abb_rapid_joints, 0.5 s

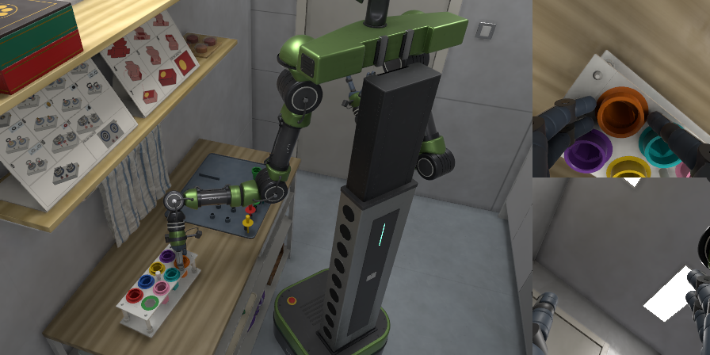R joints 0 -44 132 1 40 -2, 303 -221 1352, 19 -1 98, -98 1 19, 126, tips 0 -75 146, 12 74 147, -12 74 147. L joints 73 7 88 -40 -91 -96, 143 652 888, 0 0 -100, -93 37 -1, 52, tips 0 35 146, 12 -33 146, -12 -35 146. Torso joints 747. Base. Camera -906 925 2122, 67 -40 -63, -51 -86 1
T_ROB_R: MoveAbsJ [-0.5,-43.6,132.4,1.5,40.0,-1.5], vmax, fine, tool0;
T_ROB_R: g_MoveTo 126.1;
T_ROB_R: Set_thumb [0.0,-74.9,145.6];
T_ROB_R: Set_index [11.5,73.7,146.7];
T_ROB_R: Set_middle [-11.5,73.7,146.7];
T_ROB_L: MoveAbsJ [72.5,6.7,88.3,-39.6,-91.3,-96.3], vmax, fine, tool0;
T_ROB_L: g_MoveTo 52.4;
T_ROB_L: Set_thumb [0.0,35.4,145.5];
T_ROB_L: Set_index [11.5,-33.4,146.1];
T_ROB_L: Set_middle [-11.5,-34.8,146.0];
Set_torso [746.7];
Set_base [0.0,0.0,0.0];

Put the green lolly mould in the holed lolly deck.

T_ROB_R: MoveAbsJ [-0.3,-43.6,132.4,1.3,40.0,-1.3], vmax, fine, tool0;
T_ROB_R: Set_thumb [0.0,-74.8,145.6];
T_ROB_R: Set_index [11.5,73.6,146.8];
T_ROB_R: Set_middle [-11.5,73.6,146.8];
T_ROB_L: MoveAbsJ [65.0,-2.7,106.9,-40.3,-102.6,-78.6], vmax, fine, tool0;
T_ROB_L: g_MoveTo 58.0;
T_ROB_L: Set_thumb [0.0,38.2,145.5];
T_ROB_L: Set_index [11.5,-37.4,147.1];
T_ROB_L: Set_middle [-11.5,-36.8,147.0];
Set_base [0.1,-0.1,0.0];
